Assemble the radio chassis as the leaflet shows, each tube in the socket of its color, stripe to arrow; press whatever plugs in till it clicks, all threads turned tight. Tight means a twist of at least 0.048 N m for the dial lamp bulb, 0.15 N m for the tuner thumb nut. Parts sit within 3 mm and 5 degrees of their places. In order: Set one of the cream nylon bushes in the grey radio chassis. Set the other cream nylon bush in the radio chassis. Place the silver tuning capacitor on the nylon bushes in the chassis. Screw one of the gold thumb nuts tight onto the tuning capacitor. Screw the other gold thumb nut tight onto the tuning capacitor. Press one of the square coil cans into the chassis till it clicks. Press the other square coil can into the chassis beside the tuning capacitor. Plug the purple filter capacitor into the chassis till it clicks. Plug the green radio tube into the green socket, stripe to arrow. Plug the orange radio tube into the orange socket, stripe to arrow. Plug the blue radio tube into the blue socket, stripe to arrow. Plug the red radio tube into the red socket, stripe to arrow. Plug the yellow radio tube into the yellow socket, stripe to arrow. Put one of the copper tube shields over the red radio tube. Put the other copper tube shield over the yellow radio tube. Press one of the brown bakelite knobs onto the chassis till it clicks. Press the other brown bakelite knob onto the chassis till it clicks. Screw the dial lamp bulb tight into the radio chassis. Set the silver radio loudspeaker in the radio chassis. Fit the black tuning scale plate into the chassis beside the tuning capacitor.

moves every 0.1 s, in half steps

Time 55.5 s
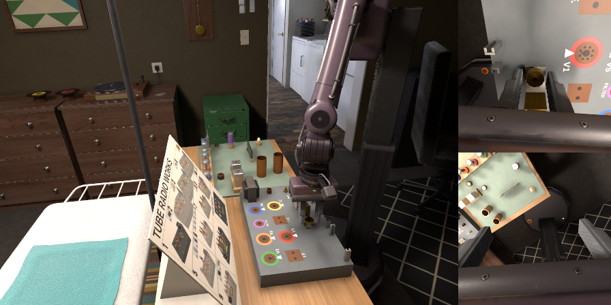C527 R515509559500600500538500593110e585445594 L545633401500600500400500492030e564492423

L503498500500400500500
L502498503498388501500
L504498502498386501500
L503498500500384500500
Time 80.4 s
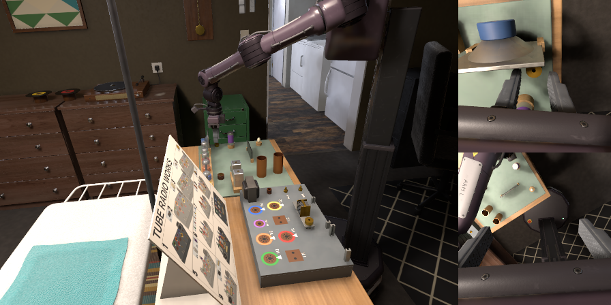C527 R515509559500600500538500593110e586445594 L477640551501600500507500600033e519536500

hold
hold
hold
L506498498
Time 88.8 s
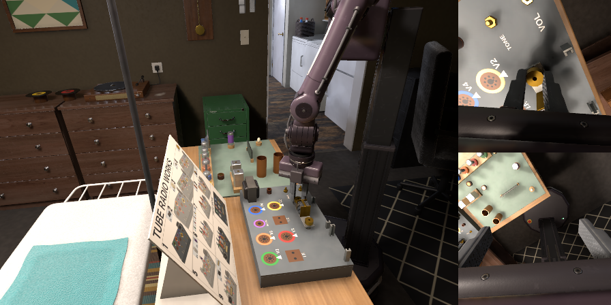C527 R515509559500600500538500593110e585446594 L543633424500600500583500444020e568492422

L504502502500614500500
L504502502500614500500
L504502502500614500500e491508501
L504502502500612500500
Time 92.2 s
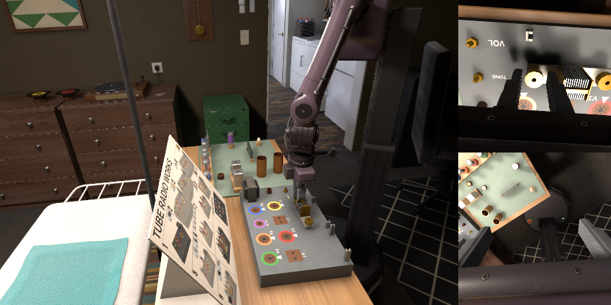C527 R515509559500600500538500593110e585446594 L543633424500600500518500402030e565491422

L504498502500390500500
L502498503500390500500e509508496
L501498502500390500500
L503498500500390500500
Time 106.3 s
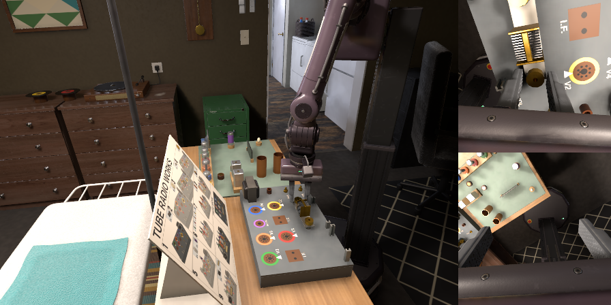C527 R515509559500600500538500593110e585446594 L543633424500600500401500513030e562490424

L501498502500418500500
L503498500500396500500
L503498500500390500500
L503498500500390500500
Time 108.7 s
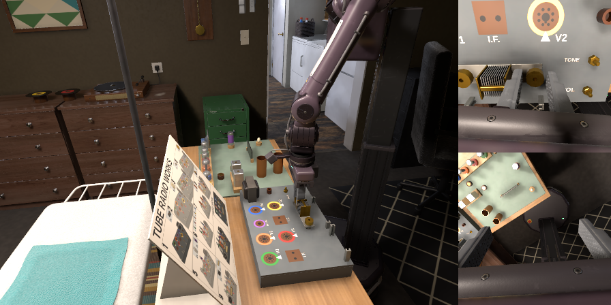C527 R515509559500600500538500593110e585446594 L543633424500600500490500599030e574495420

L501498502500390500500
L504498502500390500500
L503498500500390500500
L503498500500416500488
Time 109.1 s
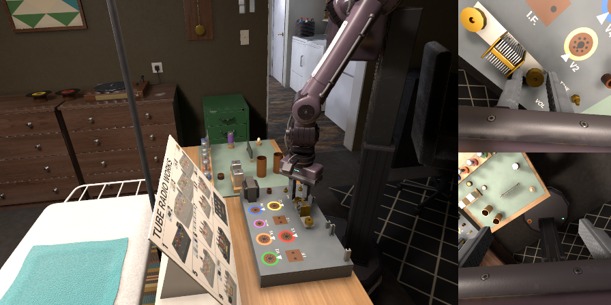C527 R515509559500600500538500593110e585446594 L543633424500600500419500559030e576496419

L501498502500460500500e506508498
hold
hold
hold
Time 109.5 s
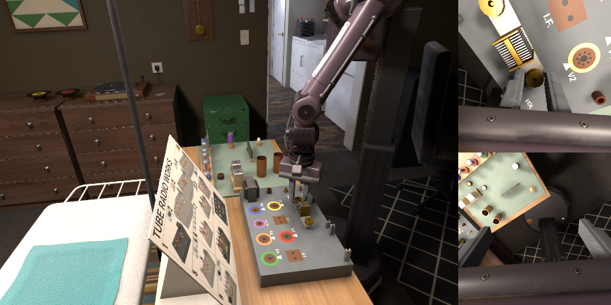C527 R515509559500600500538500593110e585446594 L543633424500600500410500543021e577496419

hold
L504498502500526500500
L504498502500572500500
L504500502500602500500
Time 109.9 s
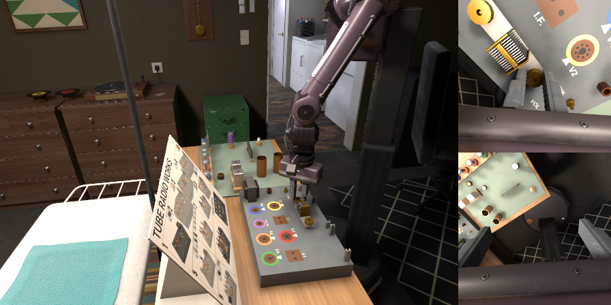C527 R515509559500600500538500593110e585446594 L543633424500600500424500565021e576496419

L504498502500612500500
L504498502500614500500
L504498502500612500500e487500502
L504498502500612500500
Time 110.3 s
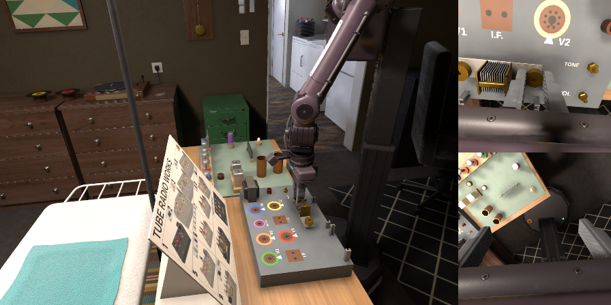C527 R515509559500600500538500593110e585446594 L542633424500600500499500600021e573494420

L503498500500614500500
L504498499500614500500
L504498499500612500500
L504498499500612500500e496502501
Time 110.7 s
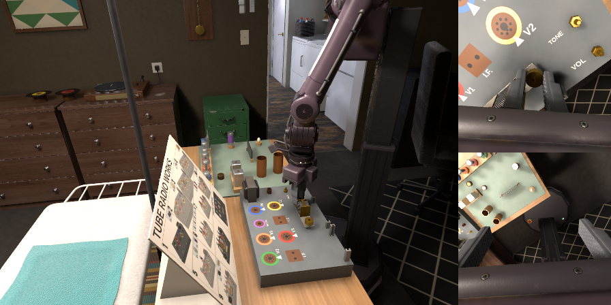C527 R515509559500600500538500593110e585446594 L543633424500600500568500573021e570493421

L504498499500612500500
L504498499500612500500
L504498499500612500500
L502498499500612500500
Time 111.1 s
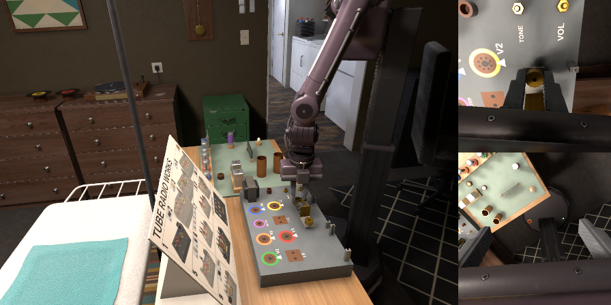C527 R515509559500600500538500593110e585446594 L543633424500600500599500486021e569492421

L502498499500614500500
L502498499500614500500
L502498499500612500500
L502498499501612502500
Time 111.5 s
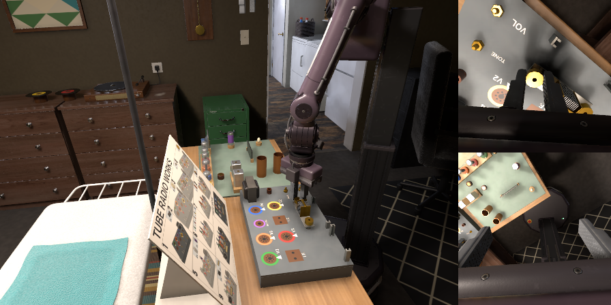C527 R515509559500600500538500593110e585446594 L543633424500600500554500416021e566492422

L502498499501612502500
L503498500498614501500e494502502
L501498502498614501500
L501498502500612500500
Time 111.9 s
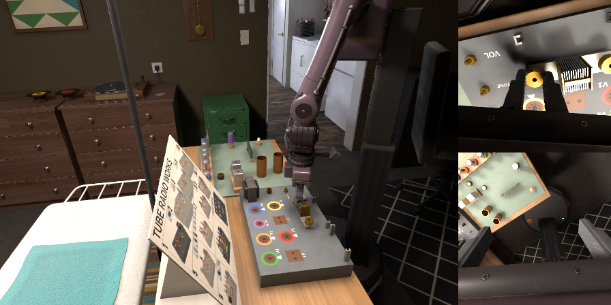C527 R515510559500600500538500593110e585446594 L543633424500600500471500404021e565491423

L501498502500612500500
L501498502501614502500
L501498502503614500500
L501498502500612500500e496502501
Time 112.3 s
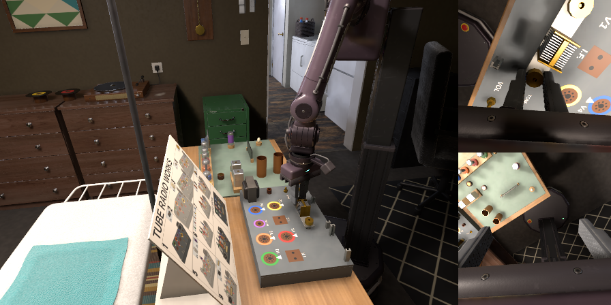C527 R515509559500600500538500593110e585446594 L543633424500600500413500450021e562490424

L504498502500612500500
L504498502500588500500
L504498502500542500500
hold
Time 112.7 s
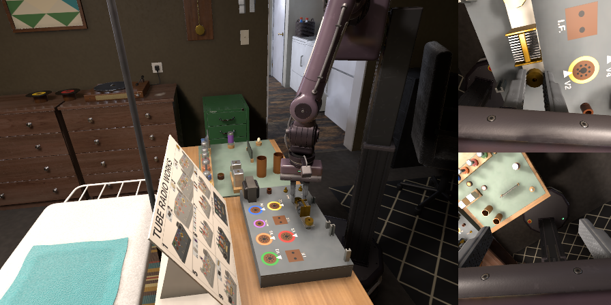C527 R515509559500600500538500593110e585446594 L543633424500600500402500520021e561490424

hold
L504498502500500500509
hold
hold
hold
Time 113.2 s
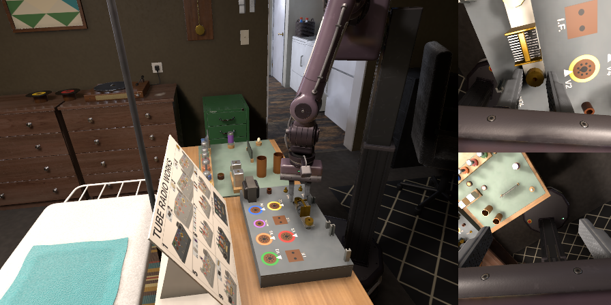C527 R515509559500600500538500593110e585446595 L543633424500600500402500520030e561490424

L503498500500496500500
L502498499500484500500
L502498499500466500500
L501498502500434500500
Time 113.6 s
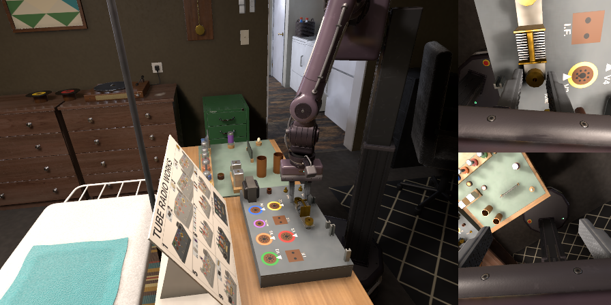C527 R515509559500600500538500593110e585446594 L543633424500600500400500500030e562490424

L502498503500404500500
L504498502498392501500
L503498500498390501500
L503498500500390500500e511510495
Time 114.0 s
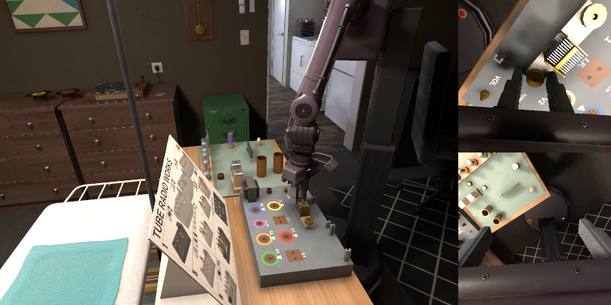C527 R515509559500600500538500593110e585446594 L543633424500600500431500427030e563490423

L501498502500390500500
L501498502500390500500
L503498500500390500500
L503498500500390500500
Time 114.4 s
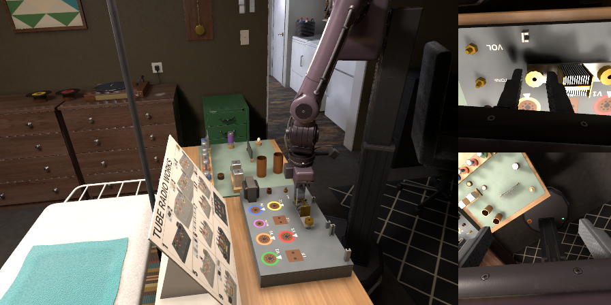C527 R515509559500600500538500593110e585446594 L543633424500600501508500400030e565491423

L503498500498390501500
L503498500497390500500
L501498502500390500500e509508496
L501498502500390500500
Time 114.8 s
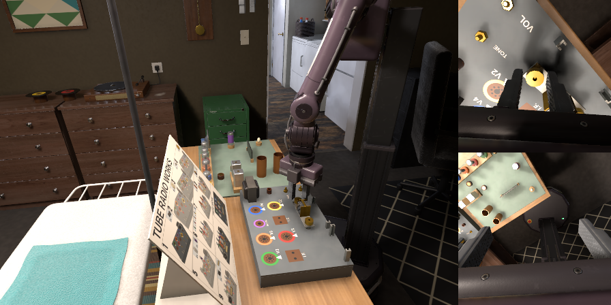C527 R515509559500600500538500593110e585446594 L543633424500600500573500432030e567492422

L503498500500390500500
L503498500500390500500
L503498500500390500500e509510496
L504498502500390500500
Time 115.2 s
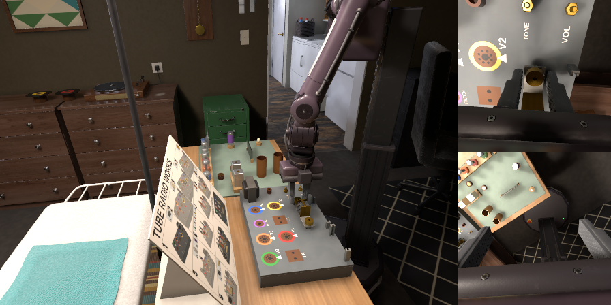C527 R515509559500600500538500593110e585446594 L543633424500600500598500520030e569493421

L504498502500390500500
L503498500500390500500
L501498502500390500500
L503498500499390498500e514510495
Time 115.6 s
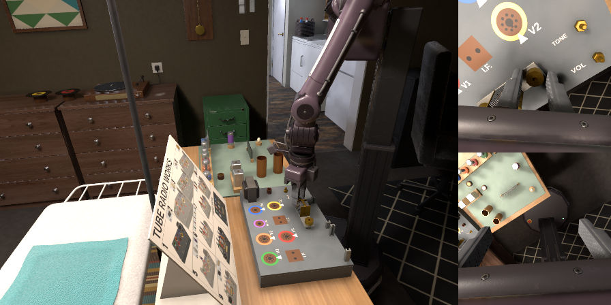C527 R515509559500600500538500593110e585446594 L543633424500600500551500586030e571493421

L503498500499390498500
L501498502500390500500
L503498500500390500500
L503498500500390500500
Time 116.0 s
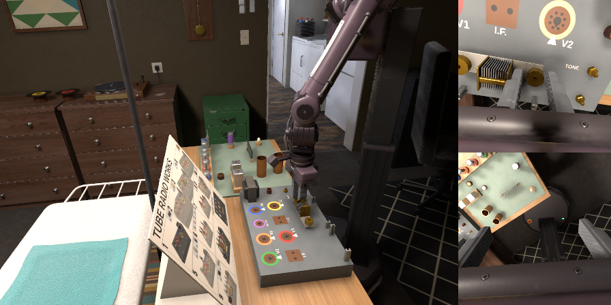C527 R515509559500600500538500593110e585446594 L543633424500600500470500595030e574495420

L501498502498390501500
L504498502498390501500e517512496
L504498502500398500497
L503498500500436500500
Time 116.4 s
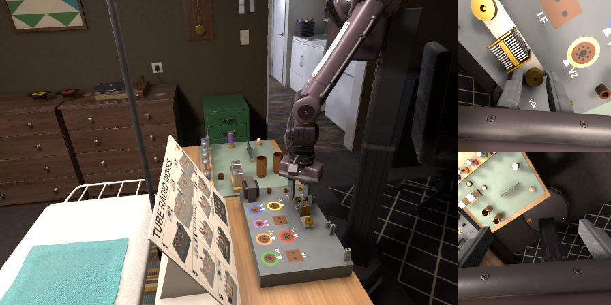C527 R515509559500600500538500593110e585446594 L543633424500600500412500547030e577496419

L503498500500478500500
hold
L501498502500500500497
hold
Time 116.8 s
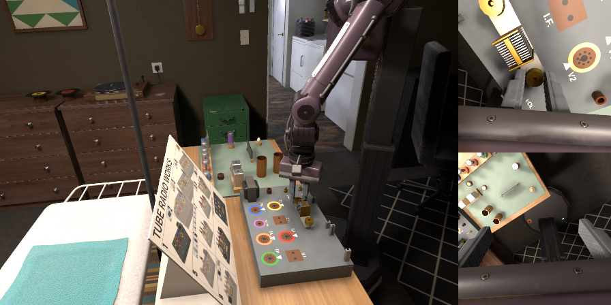C527 R515509559500600500538500593110e585446594 L543633424500600500410500543024e577497419

L501500502500500500497
hold
L503500500501502502497
hold
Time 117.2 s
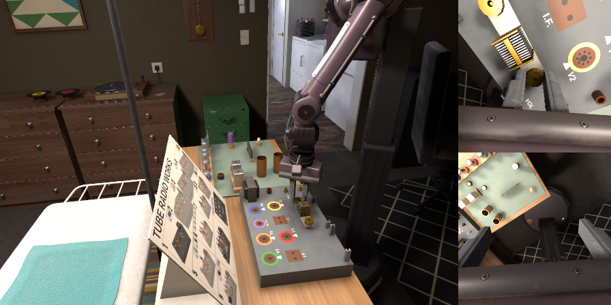C527 R515509559500600500538500593110e585446594 L543633424500600500410500544022e577497419

L503498500500508500497
L503498500500542500500
L503498500500582500500
L503498500500600500500
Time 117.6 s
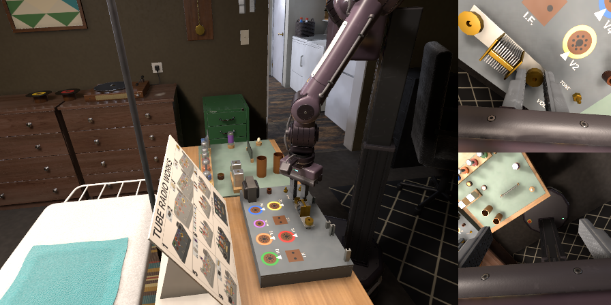C527 R515509559500600500538500593110e585446594 L543633424500600500436500577022e576496419

L503498500498602501500
L503498500498602501500
L503498500500602500500
L503498500500602500500e490498503
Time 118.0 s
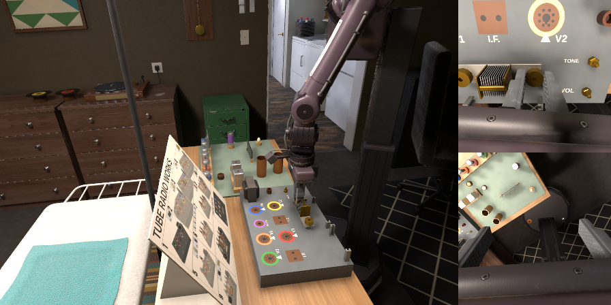C527 R515509559500600500538500593110e585446595 L543633424500600500499500600022e573494420

L503498500500602500500
L503498500500602500500
L503498500500604500500
L503500500500604500500
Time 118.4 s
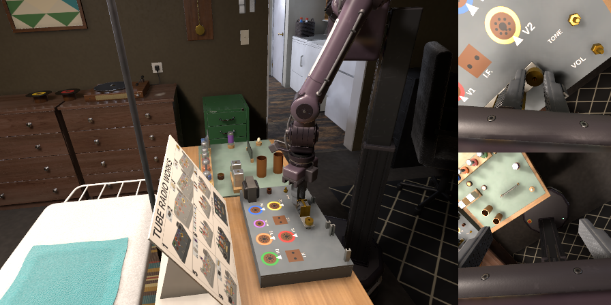C527 R515509559500600500538500593110e585446594 L543633424500600500576500564022e571493421

L503500500500596500500e496502501
L503498500500558500500
L501498502501520502500
hold
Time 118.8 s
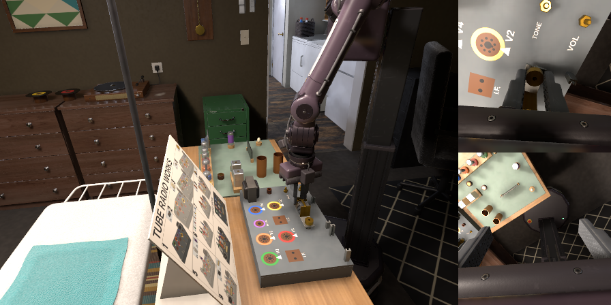C527 R515509559500600500538500593110e585446594 L543633424500600500594500534022e570493421

hold
L503498500498548501497
L503498500498590501500
L502498503500566500500
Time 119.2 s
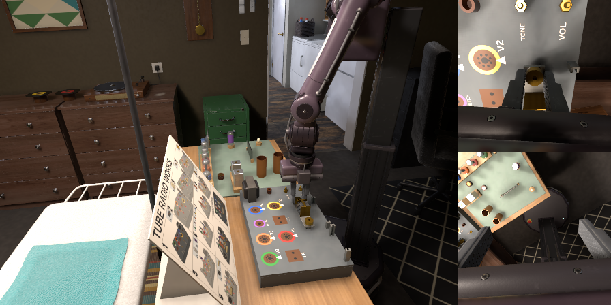C527 R515509559500600500538500593110e585446594 L543633424500600500600500495022e569493421

hold
hold
L503498500500500500500
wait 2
L503498500500500500508
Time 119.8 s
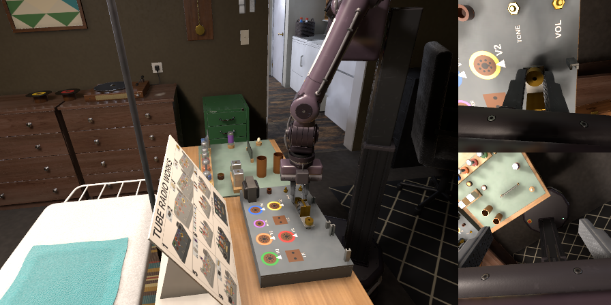C527 R515509559500600500538500593110e585446594 L543633424500600500600500490022e569493421

hold
hold
hold
hold
hold
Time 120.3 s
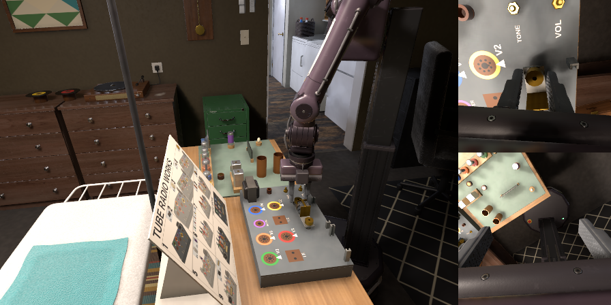C527 R515509559500600500538500593110e585446594 L543633424500600500600500490030e569493421

L502486503500500500516
L501462504500498500500
L486446518501484502500
L462442539500462500500
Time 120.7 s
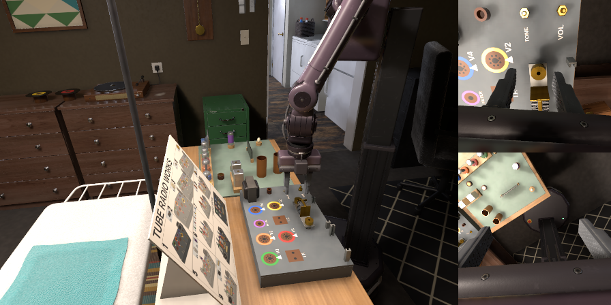C527 R515509559500600500538500593110e585446594 L540625426500600500600500500046e572488422

L440450560500436500500
L426468572500412500500
L421484576500398500500
L422494573499394498500
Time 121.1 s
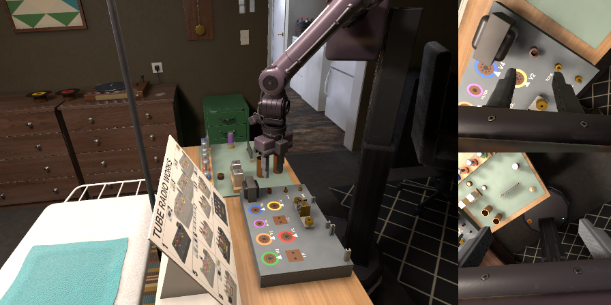C527 R515510559500600500538500593110e585446594 L523619442500600500578500562046e571492421

L423498572499392498500
L426500575500392500500
L427508574500400500500
L429520573500414500500
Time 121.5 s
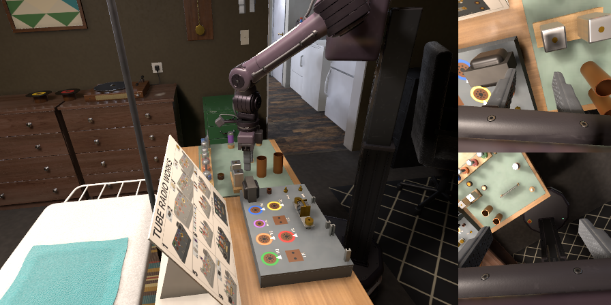C527 R515509559500600500538500593110e585446594 L506620458501600500512500599046e558506423

L443530558498438501500
L470538531498468501500
L491532511501488502500
hold
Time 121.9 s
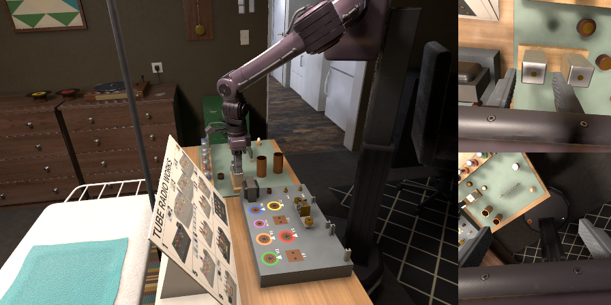C527 R515510559500600500538500593110e585446594 L499628464500600500489500599046e549515428

hold
hold
hold
L502516503
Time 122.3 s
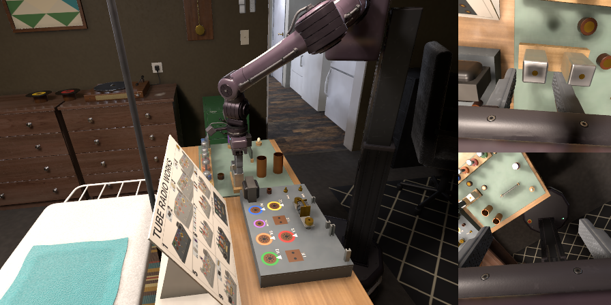C527 R515509559500600500538500593110e585446594 L500628464500600500490500599046e549515428

L502532503
L503538500e480514514
L503534500e485516513
L501524502e488516511
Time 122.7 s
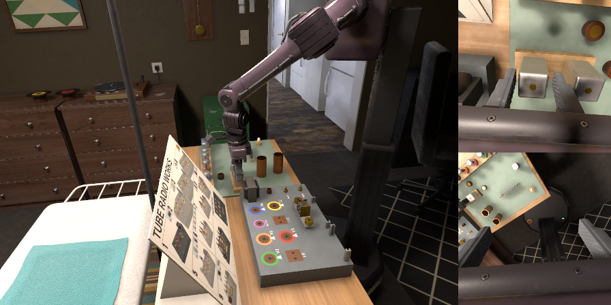C527 R515509559500600500538500593110e585446594 L499636464500600500490500599046e547518431

L506518498499498498460
L501506502500500500460
L503500500498500501460
hold
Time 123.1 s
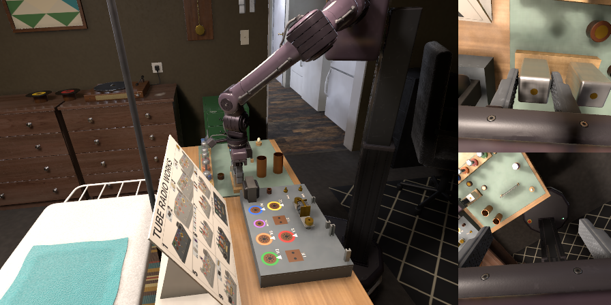C527 R515509559500600500538500593110e585446594 L500638464500600500489500599034e546520431

L503498500500500500460
hold
L504494502
L504472502
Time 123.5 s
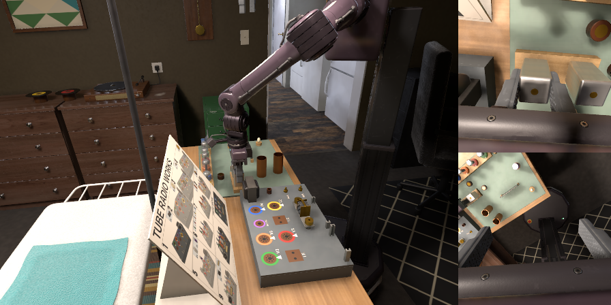C527 R515509559500600500538500593110e585446594 L500637464500600500489500599033e546520431

L503446500
L503414498
L506390491
L515388470
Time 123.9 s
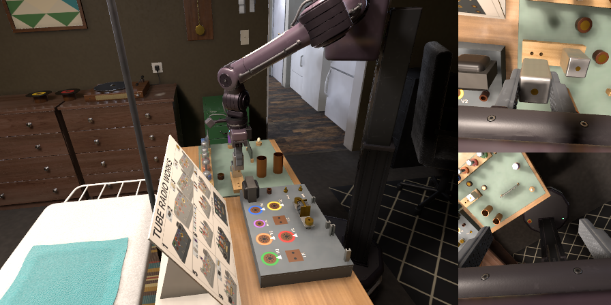C527 R515509559500600500538500593110e585446594 L500617462500600500490500599033e552512427

L524402444
L533434415
L541464392
L545492380
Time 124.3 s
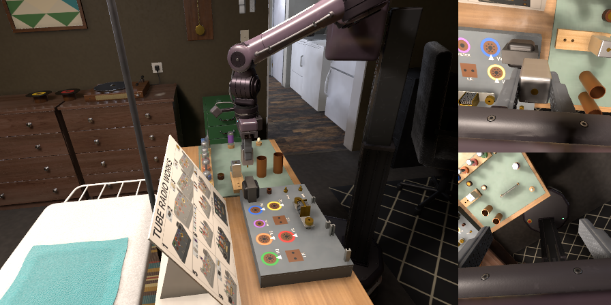C527 R515509559500600500538500593110e585446594 L507605442500600500489500599033e566499421

L546510379
L545520380e534480496
L545522380
L546524382
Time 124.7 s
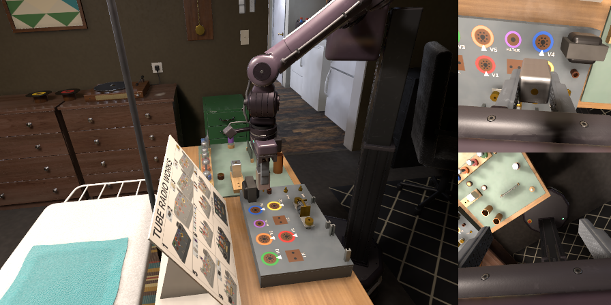C527 R515509559500600500538500593110e585446594 L517610415500600500489500599033e575493420

L547524380
L545522380
L544522383
L541522395
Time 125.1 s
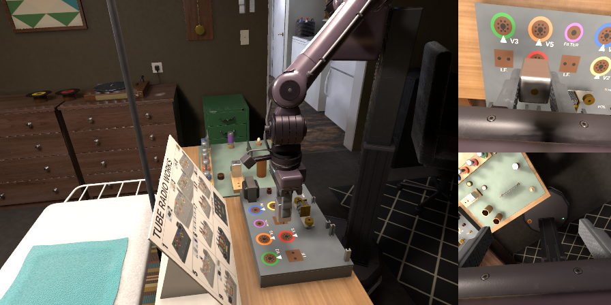C527 R515509559500600500538500593110e585446594 L526616388500600500490500599033e574493420

L535522411
L523526442
L513530474
L505522494
